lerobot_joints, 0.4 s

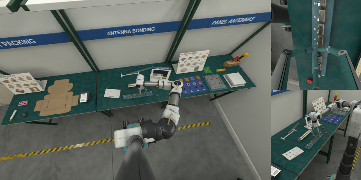R joints 74 40 -100 106 82 -84 96, 465 -170 50, -23 -9 -97, 86 -48 -16, 19, tips 0 -16 200, 13 8 200, -14 8 200. Torso joints 457. Base. Camera 38 -15 1159, 41 -6 -91, -16 -99 0
{"j1.pos": 73.7, "j2.pos": 39.7, "j3.pos": -99.9, "j4.pos": 105.7, "j5.pos": 82.1, "j6.pos": -84.0, "j7.pos": 96.1, "grip.pos": 11, "thumb_x.pos": 0.0, "thumb_y.pos": -15.7, "thumb_z.pos": 199.6, "index_x.pos": 13.4, "index_y.pos": 7.5, "index_z.pos": 199.6, "middle_x.pos": -14.3, "middle_y.pos": 8.0, "middle_z.pos": 199.7, "t1.pos": 456.9, "forward.pos": 0.0, "left.pos": 0.0, "turn_left.pos": 0.0}

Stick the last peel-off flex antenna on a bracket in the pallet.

{"j1.pos": 74.5, "j2.pos": 41.9, "j3.pos": -99.4, "j4.pos": 108.2, "j5.pos": 82.5, "j6.pos": -84.6, "j7.pos": 96.1, "grip.pos": 13, "thumb_x.pos": 0.0, "thumb_y.pos": -15.8, "thumb_z.pos": 199.5, "index_x.pos": 17.4, "index_y.pos": 11.4, "index_z.pos": 201.5, "middle_x.pos": -13.7, "middle_y.pos": 7.8, "middle_z.pos": 199.6, "t1.pos": 456.8, "forward.pos": 0.2, "left.pos": -0.1, "turn_left.pos": 0.0}
